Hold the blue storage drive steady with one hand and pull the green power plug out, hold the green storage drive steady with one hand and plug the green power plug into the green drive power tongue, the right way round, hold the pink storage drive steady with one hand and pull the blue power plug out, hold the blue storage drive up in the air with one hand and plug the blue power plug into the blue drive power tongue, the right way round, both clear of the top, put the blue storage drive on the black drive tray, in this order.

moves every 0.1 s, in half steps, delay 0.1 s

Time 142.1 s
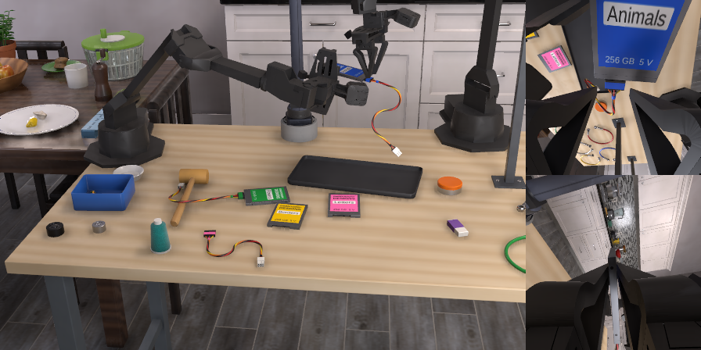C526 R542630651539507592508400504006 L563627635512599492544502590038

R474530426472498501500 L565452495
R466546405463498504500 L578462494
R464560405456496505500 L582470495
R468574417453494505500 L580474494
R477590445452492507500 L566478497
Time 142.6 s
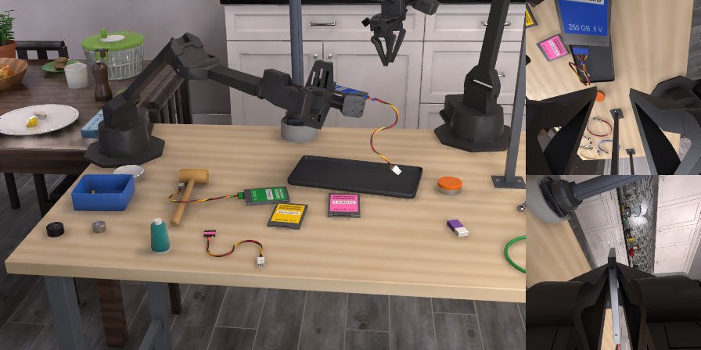C526 R536641636536527589514404524006 L576621634511599492544502590038

R485604469452492510500 L549482497
R490608482452492510500 L531486499
R493608485456492508500
R494598489465494505500
R497582492475496503500
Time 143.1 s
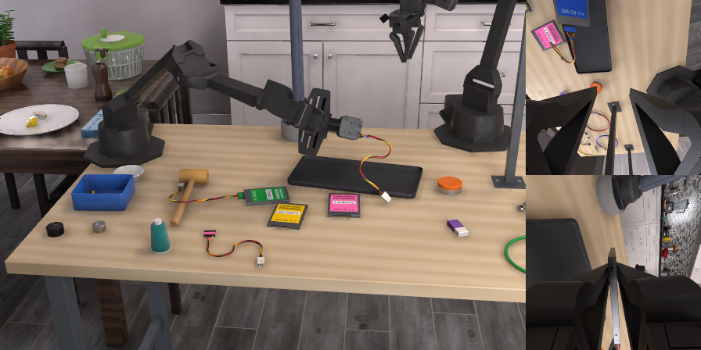C526 R533664629528556578519417553006 L583620633511599492544502590038

R497558494484498502500
R500536497
hold
hold
R504492501
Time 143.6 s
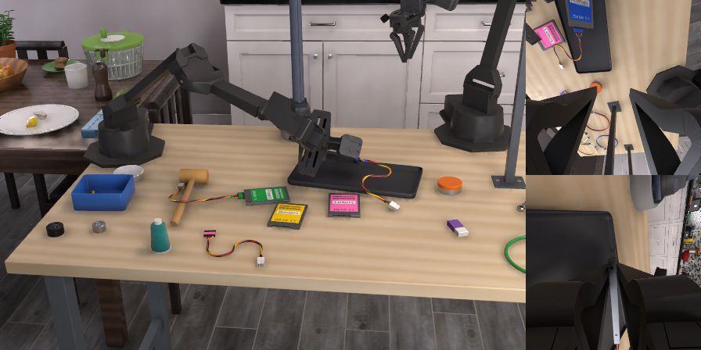C526 R532675628526563573521422560006 L583620633511599492544502590038

hold
hold
R504490501
hold
R504494501
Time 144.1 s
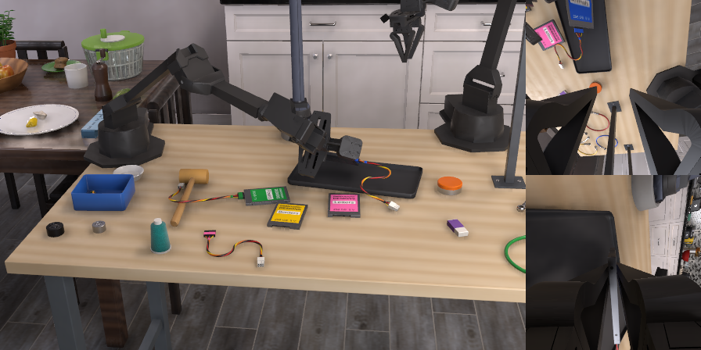C526 R532675628526563573521422560006 L583620633511599492544502590038

R501498501497498494500
R501504501
R501510501498498496524
R503508500497498497500
R503508500
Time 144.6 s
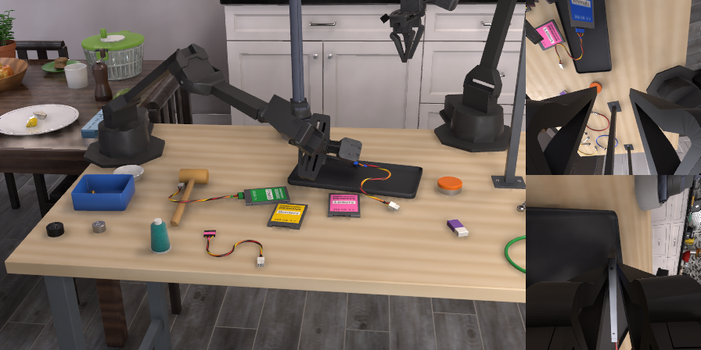C526 R532678628526563573520423560017 L583620633511599492544502590038

R506492497491500497500
R508472494484500496500
R508468494479500499500
R508466494475500501500
R508464494473500499500
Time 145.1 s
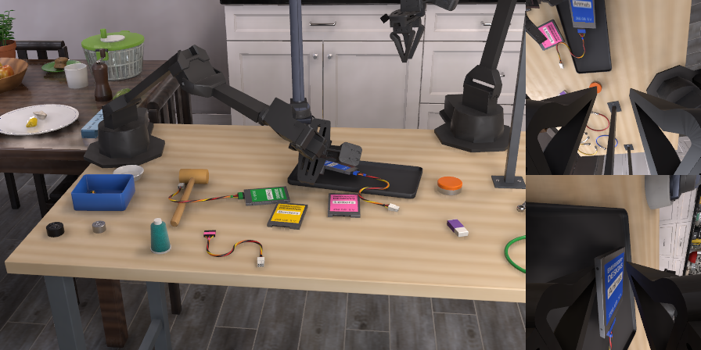C526 R531681627524568569522427565030 L583620633511599492544502590038

R508468491475500501500
R504474484479500499500
R498478476484500499500
R495480470489500497500
R492482465
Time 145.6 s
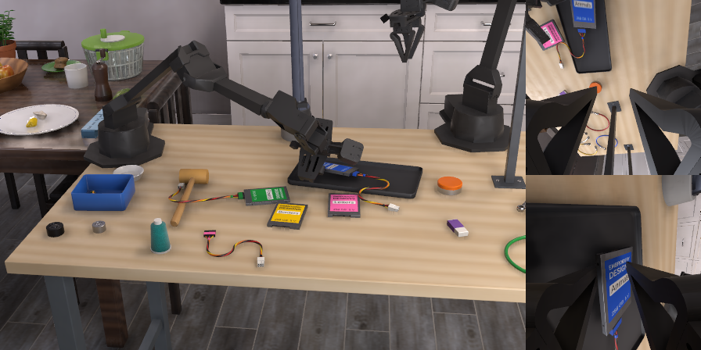C526 R531683626519577561525436573030 L583620633511599492544502590038

R491482463496502496500
R493480463
R493480466
R497482475
hold
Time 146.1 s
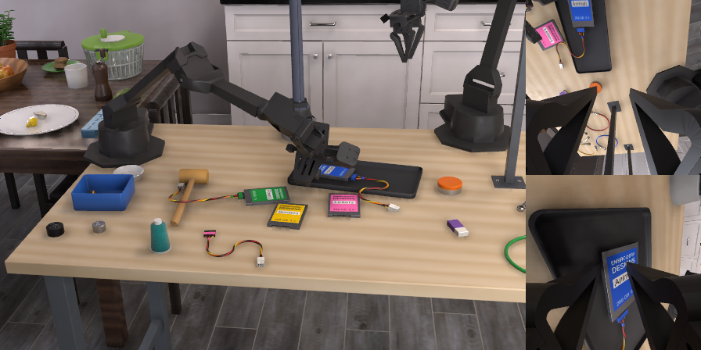C526 R528683620520578559527437573030 L583620633511599492544502590038

hold
hold
R507456487496498493500 L504492501499500501508
R505428483493500490506 L504492501499500501520
R491404480494500492500
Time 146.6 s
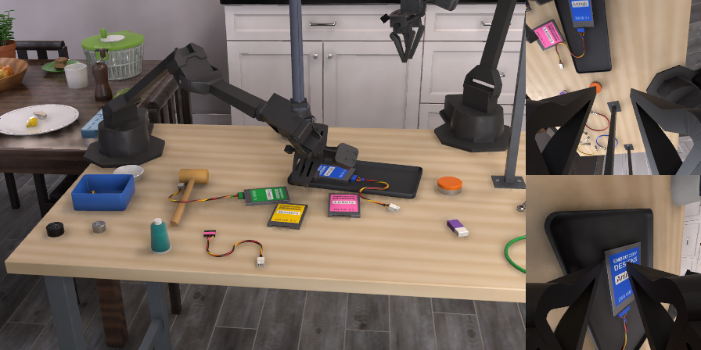C526 R527682619519578559526438574030 L583620634511599492544502590049

R473382482496502493515 L504492501499500501513
R456358488
R439350497496500493515
R429348505
R427350508497500494509
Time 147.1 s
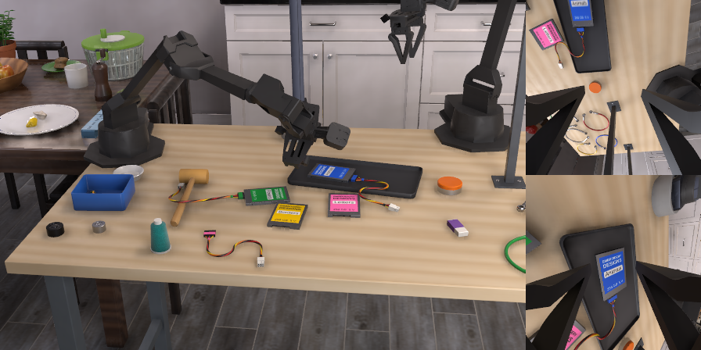C526 R520666618520578559526438574059 L583620634512599492544502590066

R435366507
R448390506
R465420505496500496500
hold
hold
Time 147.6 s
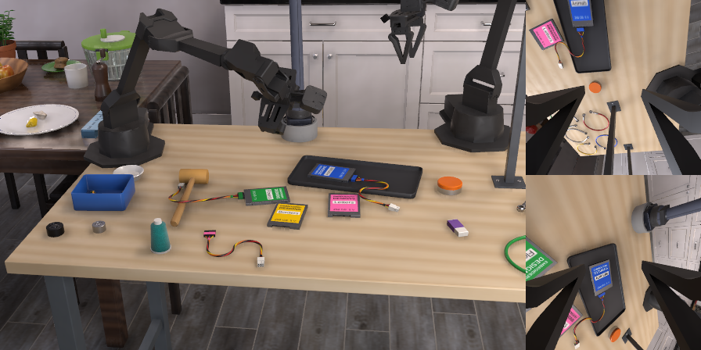C526 R510648619520578559526438574065 L583620634512599492544502590066

hold
hold
hold
hold
hold
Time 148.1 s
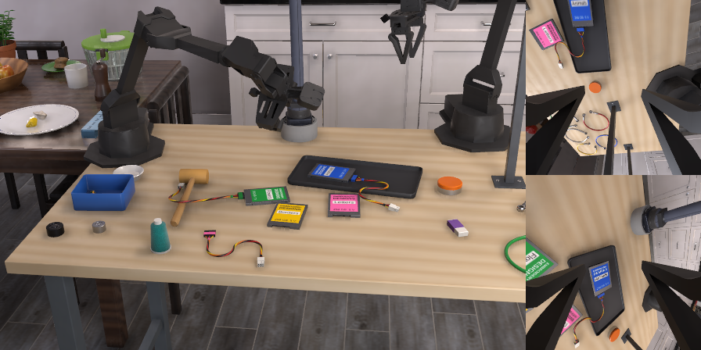C526 R509648619520578559527438574065 L583620634512599492544502590066

hold
hold
hold
hold
hold
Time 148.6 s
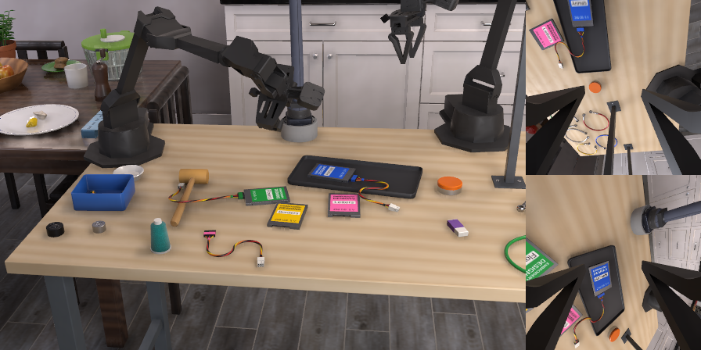C526 R509648619520578559527438574065 L583620634512599492544502590066

done
